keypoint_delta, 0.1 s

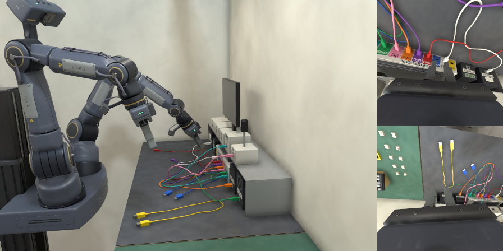R -121 247 899, 29 95 9, -28 0 96, 20. L 44 416 1434, 49 85 18, -35 0 94, 19. Base. Camera 521, -1 22 98, 100 4 0

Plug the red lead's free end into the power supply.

R500500500500500500500500500 L474482503477499524495499533 B500500500
